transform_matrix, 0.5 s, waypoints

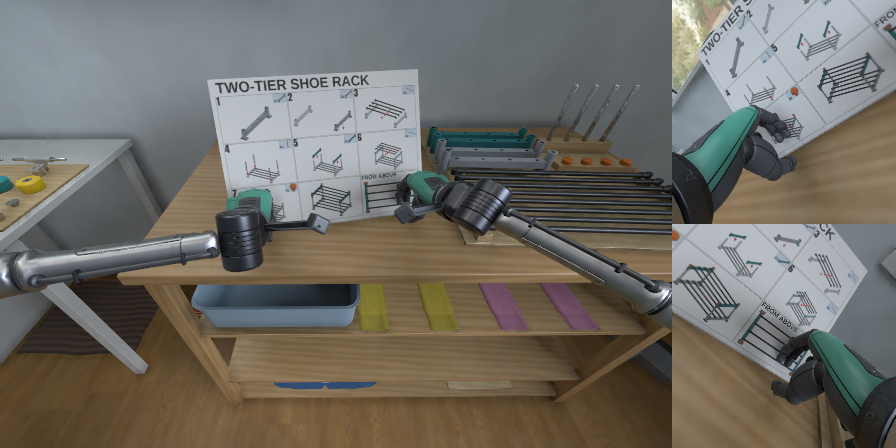R 680 -153 31, 41 8 -91, 89 19 42, 29, tips 15 24 124, 24 69 125, 6 69 125, -10 40 66, -22 39 60. L 621 139 32, 41 9 -91, -89 -18 -42, 30, tips 15 -25 124, 23 -69 125, 6 -69 125, -10 -40 66, -22 -39 59. Base. Head 0 27. Camera 197 0 404, 76 0 -65, 0 -100 0
right matrix: -0.204 0.889 0.411 0.680 0.979 0.186 0.084 -0.153 -0.001 0.419 -0.908 0.031; gripper: 0.029; thumb: 0.015 0.024 0.124; index: 0.024 0.069 0.125; middle: 0.006 0.069 0.125; ring: -0.010 0.040 0.066; little: -0.022 0.039 0.060
left matrix: 0.203 -0.888 0.413 0.621 -0.979 -0.183 0.088 0.139 -0.003 -0.422 -0.907 0.032; gripper: 0.030; thumb: 0.015 -0.025 0.124; index: 0.023 -0.069 0.125; middle: 0.006 -0.069 0.125; ring: -0.010 -0.040 0.066; little: -0.022 -0.039 0.059
base: 0.000 0.000 0.000
head: 0.001 0.471

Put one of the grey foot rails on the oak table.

right matrix: -0.113 0.899 0.422 0.725 0.994 0.103 0.047 -0.153 -0.001 0.425 -0.905 0.030; gripper: 0.030; middle: 0.006 0.070 0.125; little: -0.021 0.039 0.060
left matrix: 0.195 -0.889 0.415 0.692 -0.981 -0.176 0.083 0.144 0.000 -0.423 -0.906 0.033; thumb: 0.015 -0.024 0.124; index: 0.023 -0.070 0.125; middle: 0.006 -0.070 0.125
